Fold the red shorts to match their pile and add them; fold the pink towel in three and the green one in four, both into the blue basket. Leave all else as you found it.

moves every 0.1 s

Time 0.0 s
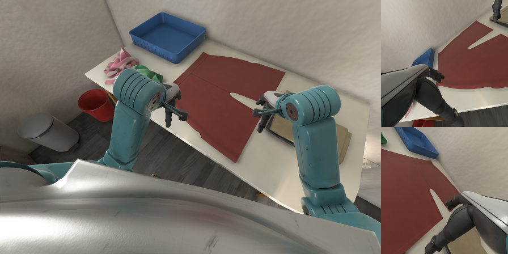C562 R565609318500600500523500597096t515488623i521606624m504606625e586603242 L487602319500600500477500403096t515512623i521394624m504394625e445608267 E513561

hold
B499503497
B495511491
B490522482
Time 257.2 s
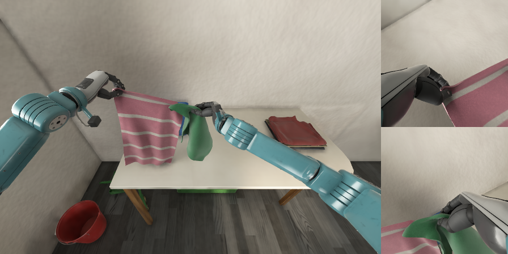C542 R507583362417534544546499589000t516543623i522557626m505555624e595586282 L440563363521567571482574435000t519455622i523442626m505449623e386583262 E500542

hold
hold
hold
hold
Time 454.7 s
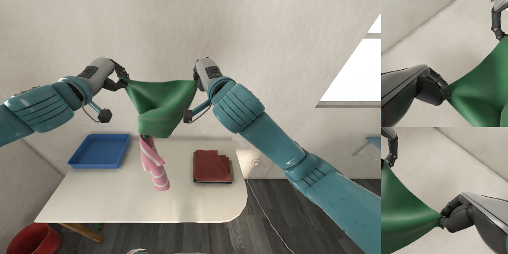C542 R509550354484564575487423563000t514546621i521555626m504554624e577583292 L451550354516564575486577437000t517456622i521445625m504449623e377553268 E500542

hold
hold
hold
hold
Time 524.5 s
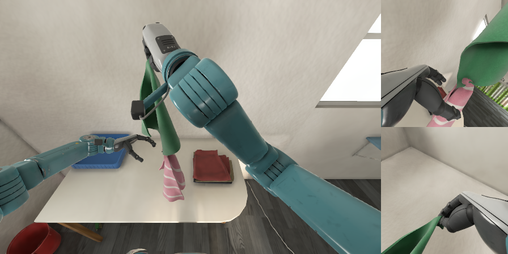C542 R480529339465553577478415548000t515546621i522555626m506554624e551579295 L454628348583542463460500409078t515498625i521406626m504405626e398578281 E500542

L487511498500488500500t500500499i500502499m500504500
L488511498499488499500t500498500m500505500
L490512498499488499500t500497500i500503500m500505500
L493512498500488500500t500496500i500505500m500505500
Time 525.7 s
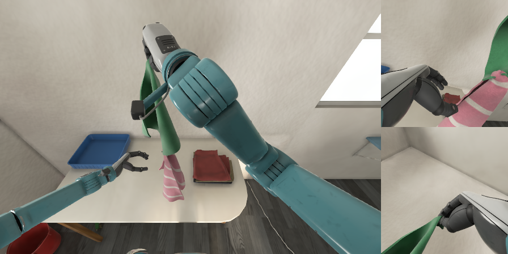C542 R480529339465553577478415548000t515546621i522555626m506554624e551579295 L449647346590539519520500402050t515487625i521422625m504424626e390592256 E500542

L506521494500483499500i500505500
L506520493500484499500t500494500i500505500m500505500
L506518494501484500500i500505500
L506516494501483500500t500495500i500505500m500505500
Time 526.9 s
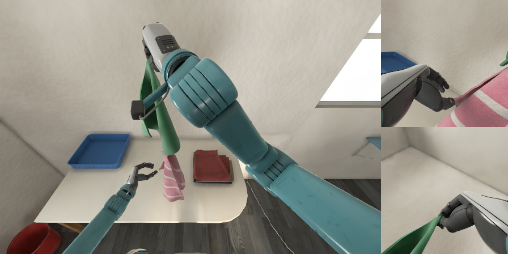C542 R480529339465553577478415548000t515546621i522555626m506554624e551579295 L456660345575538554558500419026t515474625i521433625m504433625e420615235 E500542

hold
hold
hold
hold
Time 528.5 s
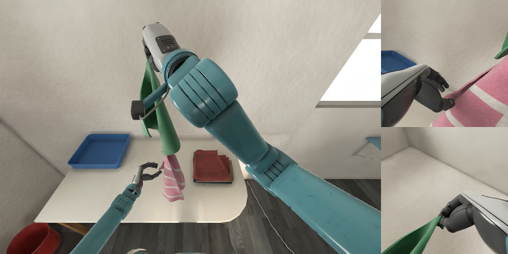C542 R480529339465553577478415548000t515546621i522555626m506554624e551579295 L461662347575538554558500419029t515475625i521431625m504431625e424616237 E500542

L513505510
L512505510
L511504510
L508504508
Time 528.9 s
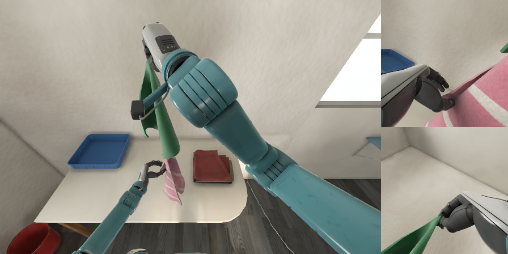C542 R480529339465553577478415548000t515546621i522555626m506554624e551579295 L466664351576537554558500419029t515475625i521431625m504431625e430617242 E500542

L506503506
hold
hold
hold
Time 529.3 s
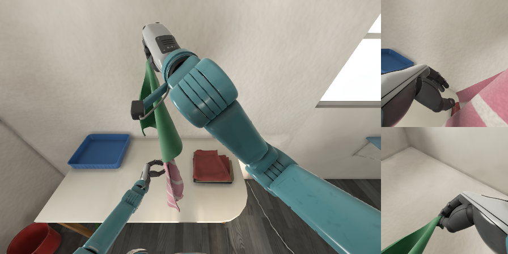C542 R480529339465553577478415548000t515546621i522555626m506554624e551579295 L467664352575538554558500419029t515475625i521431625m504431625e431617244 E500542

Lt500498500
Lt500493499i500504500m500501500
Lt500498500i500502500
Lt500495499i500503499
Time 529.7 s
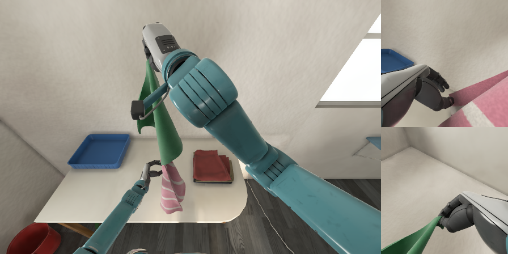C542 R480529339465553577478415548000t515546621i522555626m506554624e551579295 L467664352575538554558500419024t515471624i521433625m504432625e431617244 E500542

Lt501488497i500507498m500504499
Lt500499500i500502500m500504500
Lt500498500i500501500m500501500
Lt501492497i500506498m500503499
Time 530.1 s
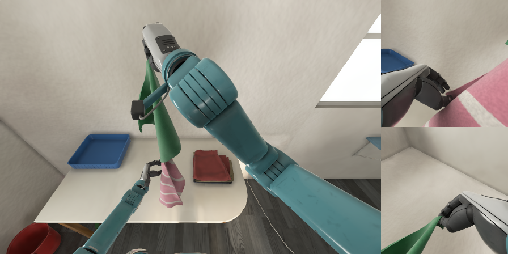C542 R480529339465553577478415548000t515546621i522555626m506554624e551579295 L467664352575538554558500419015t515466623i521437624m504435625e431617244 E500542

Lt502479492i499513496m500507498
Lt503474488i499517494m500509497
Lt503476488i499516494m500509497
Lt503476487i500519492m500507497
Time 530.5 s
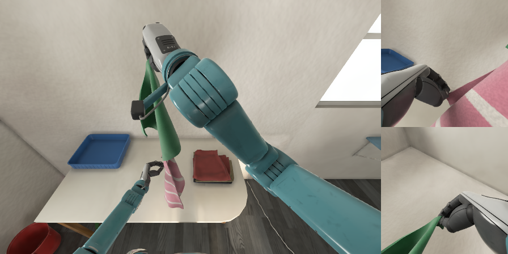C542 R480529339465553577478415548000t515546621i522555626m506554624e551579295 L467664352575538554558500419000t516448617i520444623m504444622e431617244 E500542

Lt503483491i500518492m500506498
Lt504483491i498519492
Lt500517508i497493503m500495504
Lt500517509i497490505
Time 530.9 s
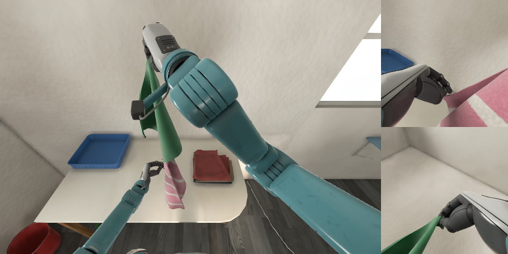C542 R480529339465553577478415548000t515546621i522555626m506554624e551579295 L467664352575538554558500419000t515444616i523449622m504445623e431617244 E500542

Lt501507505i497498502m501498502
Lt501516508i498496502m500498502
Lt501514508i499500502m500502502
Lt501513507i499501501
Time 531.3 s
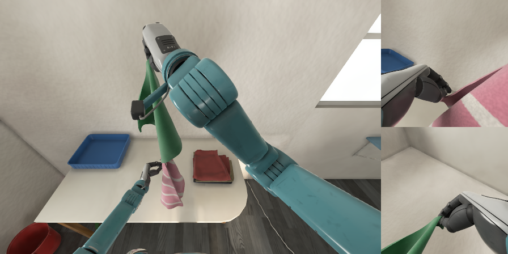C542 R480529339465553577478415548000t515546621i522555626m506554624e551579295 L467664352575538554558500419000t514444619i522448625m503446625e431617244 E500542

Lt501510506i499502501m501504501
Li499504500m501506500
Lt502509505i499505499m501507500
Lt502505502i499507497m501504497
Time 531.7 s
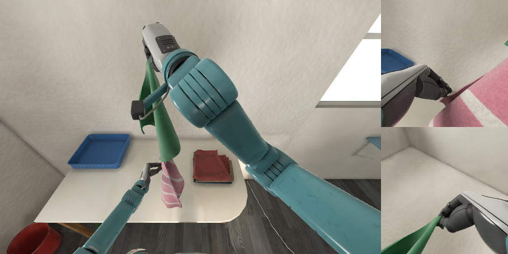C542 R480529339465553577478415548000t515546621i522555626m506554624e551579295 L467664352575538554558500419000t514446622i522448626m503449627e431617244 E500542

Lt503490495i497517493m501509495
Lt505477486i496526487m502514491
Lt506474483i494527485m502516491
Li494523487
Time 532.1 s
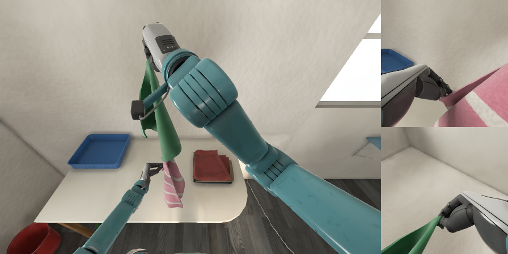C542 R480529339465553577478415548000t515546621i522555626m506554624e551579295 L467664352575538554558500419000t513443620i522454624m503452625e431617244 E500542

Li496523487
Lt506476485m502512493
hold
hold
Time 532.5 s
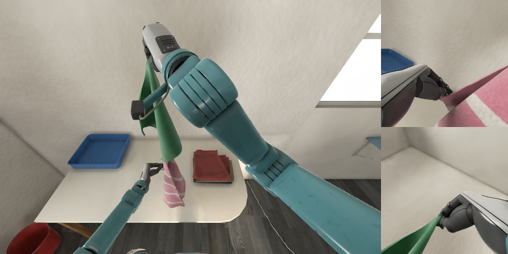C542 R480529339465553577478415548000t515546621i522555626m506554624e551579295 L467664352575538554558500419000t514443620i522454624m504451625e431617244 E500542

hold
hold
hold
hold
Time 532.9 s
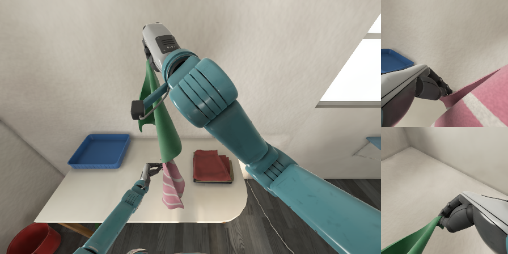C542 R480529339465553577478415548000t515546621i522555626m506554624e551579295 L467664352575538554558500419000t514443620i522454624m504451625e431617244 E500542

hold
hold
hold
hold
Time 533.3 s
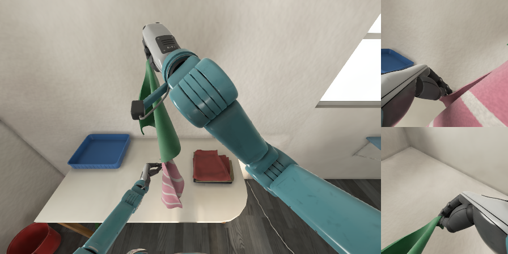C542 R480529339465553577478415548000t515546621i522555626m506554624e551579295 L467664352575538554558500419000t514443620i522454624m504451625e431617244 E500542

hold
hold
hold
hold
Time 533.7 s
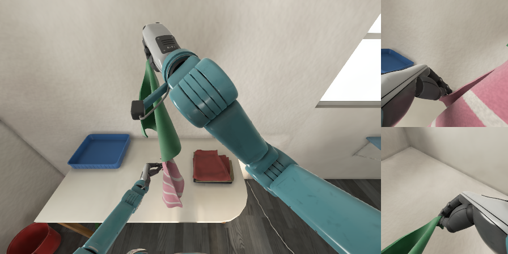C542 R480529339465553577478415548000t515546621i522555626m506554624e551579295 L467664352575538554558500419000t514443620i522454624m504451625e431617244 E500542

hold
hold
hold
hold
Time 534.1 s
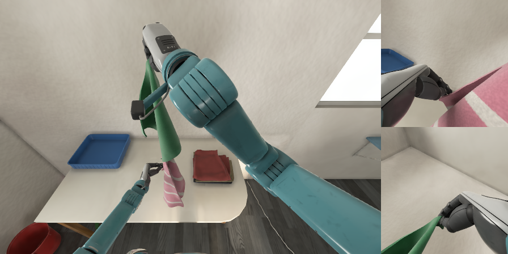C542 R480529339465553577478415548000t515546621i522555626m506554624e551579295 L467664352575538554558500419000t514443620i522454624m504451625e431617244 E500542

hold
hold
hold
hold
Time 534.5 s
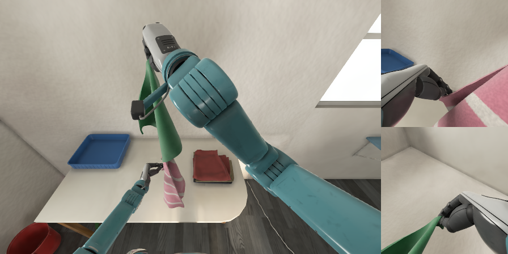C542 R480529339465553577478415548000t515546621i522555626m506554624e551579295 L467664352575538554558500419000t514443620i522454624m504451625e431617244 E500542

hold
hold
hold
hold
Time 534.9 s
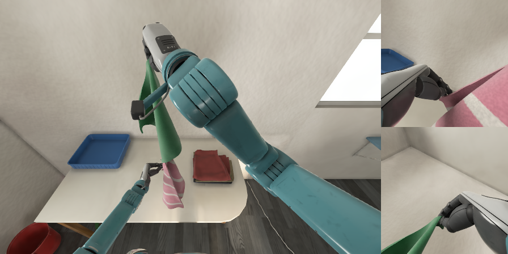C542 R480529339465553577478415548000t515546621i522555626m506554624e551579295 L467664352575538554558500419000t514443620i522454624m504451625e431617244 E500542

hold
hold
hold
hold
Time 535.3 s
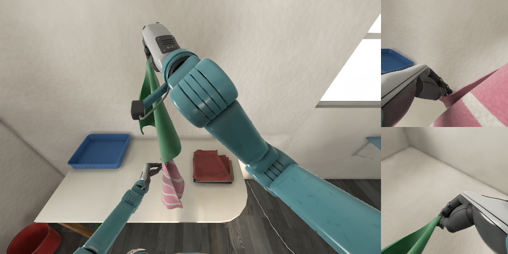C542 R480529339465553577478415548000t515546621i522555626m506554624e551579295 L467664352575538554558500419000t514443620i522454624m504451625e431617244 E500542

hold
hold
hold
hold
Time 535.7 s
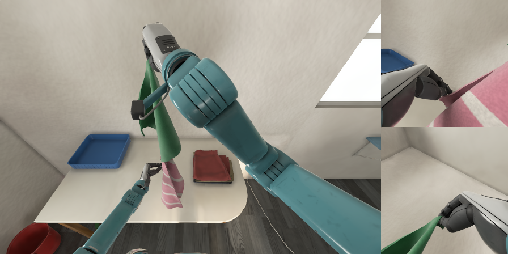C542 R480529339465553577478415548000t515546621i522555626m506554624e551579295 L467664352575538554558500419000t514443620i522454624m504451625e431617244 E500542

L497499497t506476485
L495498494t505482489i497519490m501510494
L493498492t503501499i499503498m500500498
L493497491t501512504i499497500m500498500
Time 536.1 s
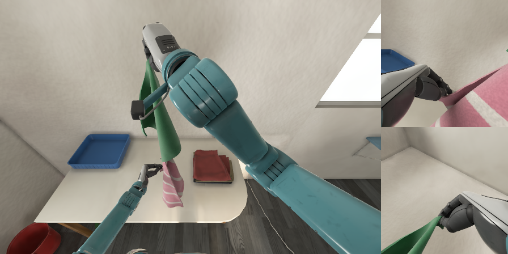C542 R480529339465553577478415548000t515546621i522555626m506554624e551579295 L465664350575538554558500419000t514444619i522453624m504450625e429617241 E500542

L493497492t501521506i501488501m500491501
L493498492t500517505i501493501m500496501
L494498492t500523505i502488502m499491501
L493498492t499520506i502492504m500495502
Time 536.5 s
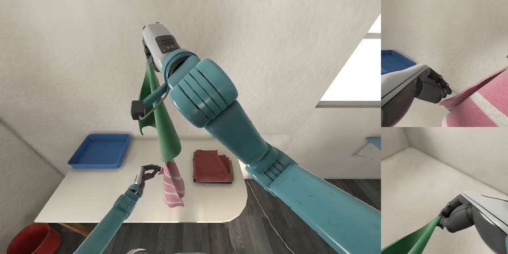C542 R480529339465553577478415548000t515546621i522555626m506554624e551579295 L462663346575538554558500419000t514444617i522452622m503448623e426616237 E500542

L493497492t499525506i502486504m499490502
L493497492t498522506i503488505m500493503
L494498492t498527505i502483504m500488502
L493498493t498522506i503487505m500493503
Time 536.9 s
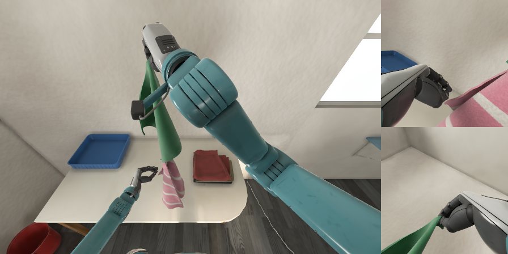C542 R480529339465553577478415548000t515546621i522555626m506554624e551579295 L459661343575538554558500419005t513461621i524441627m503441625e423616234 E500542

L493497493t498520504i502488502m500491501
L494498492t500514501i500489500m500490500
L496499495t501512501i499488500m501489500
Li499493499
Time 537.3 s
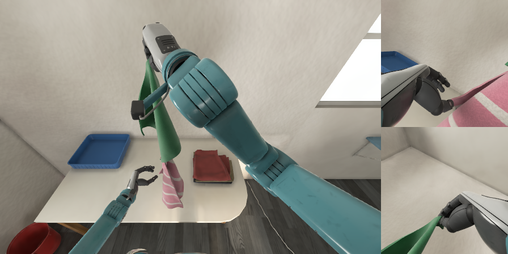C542 R480529339465553577478415548000t515546621i522555626m506554624e551579295 L457661341575538554558500419034t512478623i524428628m504429626e421615231 E500542

Lt501503501i498498499
Lt501501501
Li498500499
Lt501499500m500500499
Lt501499500
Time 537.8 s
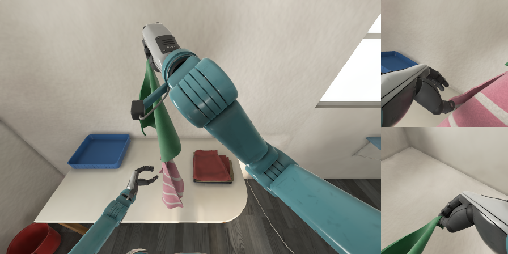C542 R480529339465553577478415548000t515546621i522555626m506554624e551579295 L457661341575538554558500419037t514479624i522428626m504428625e421615231 E500542

Lt502499501
Li499500500
hold
hold
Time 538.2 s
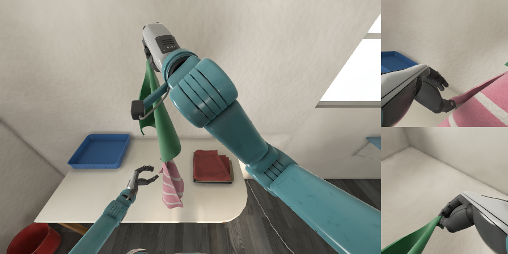C542 R480529339465553577478415548000t515546621i522555626m506554624e551579295 L457661341575538554558500419036t515478625i521428626m504428625e421615231 E500542

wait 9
L502501502
L504502504
L505503504
L505503504
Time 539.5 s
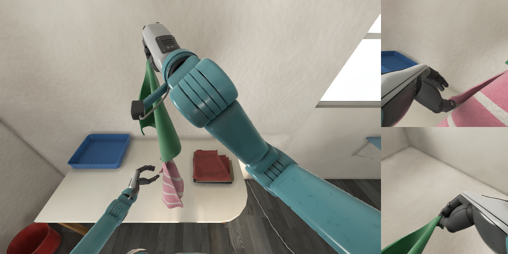C542 R480529339465553577478415548000t515546621i522555626m506554624e551579295 L458662342575538554558500419036t515478625i521428626m504428625e422616232 E500542

L505502505
L505502505
L505503504
L506503504
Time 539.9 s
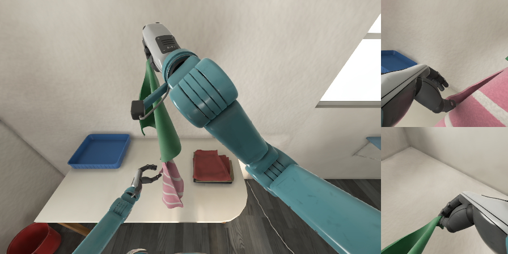C542 R480529339465553577478415548000t515546621i522555626m506554624e551579295 L460663344575538554558500419036t515478625i521428626m504428625e424616234 E500542

L505503505
L505502505
hold
hold
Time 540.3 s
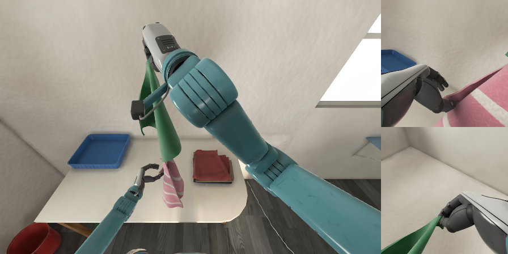C542 R480529339465553577478415548000t515546621i522555626m506554624e551579295 L462664345576538554558500419036t515478625i521428626m504428625e426617236 E500542

hold
hold
hold
hold
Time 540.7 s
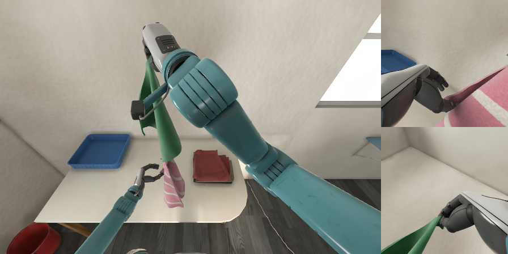C542 R480529339465553577478415548000t515546621i522555626m506554624e551579295 L462664345575538554558500419036t515478625i521428626m504428625e426617236 E500542

hold
hold
hold
hold
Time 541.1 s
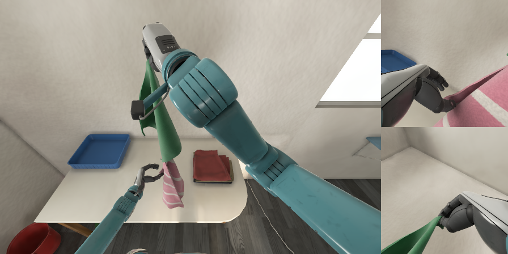C542 R480529339465553577478415548000t515546621i522555626m506554624e551579295 L462664345575538554558500419036t515478625i521428626m504428625e426617236 E500542

hold
hold
hold
hold
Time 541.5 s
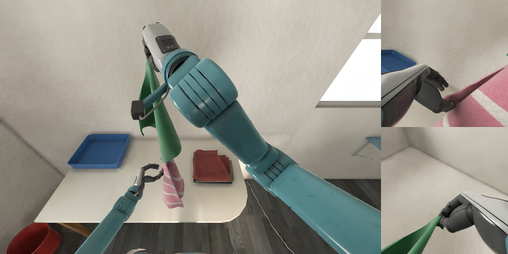C542 R480529339465553577478415548000t515546621i522555626m506554624e551579295 L462664345575538554558500419036t515478625i521428626m504428625e426617236 E500542

hold
hold
hold
hold
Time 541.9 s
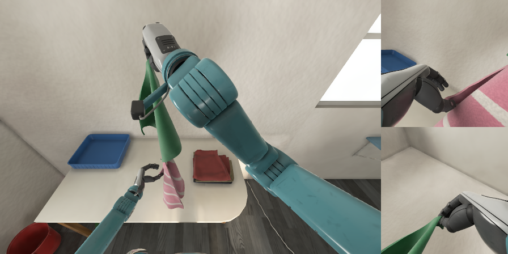C542 R480529339465553577478415548000t515546621i522555626m506554624e551579295 L462664345575538554558500419036t515478625i521428626m504428625e426617236 E500542

hold
hold
hold
hold
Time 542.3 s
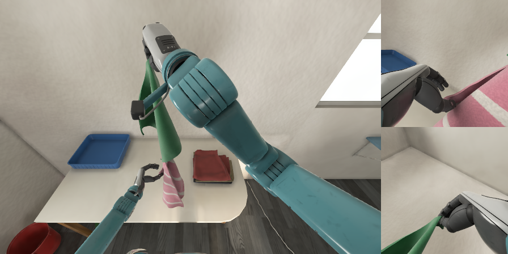C542 R480529339465553577478415548000t515546621i522555626m506554624e551579295 L462664345575538554558500419036t515478625i521428626m504428625e426617236 E500542

hold
hold
hold
hold
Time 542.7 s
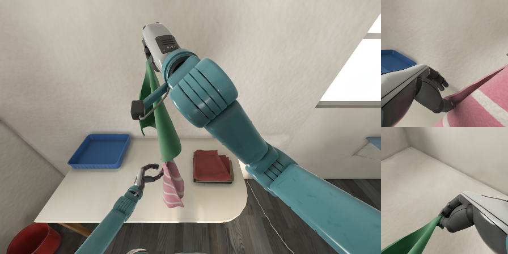C542 R480529339465553577478415548000t515546621i522555626m506554624e551579295 L462664345575538554558500419036t515478625i521428626m504428625e426617236 E500542

hold
hold
hold
hold
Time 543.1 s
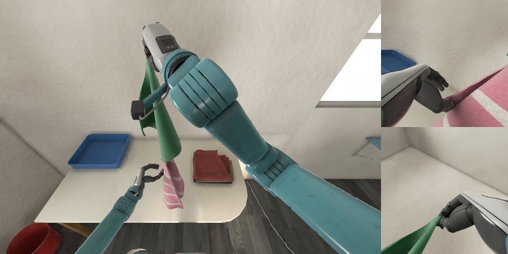C542 R480529339465553577478415548000t515546621i522555626m506554624e551579295 L462664345575538554558500419036t515478625i521428626m504428625e426617236 E500542

hold
hold
hold
hold
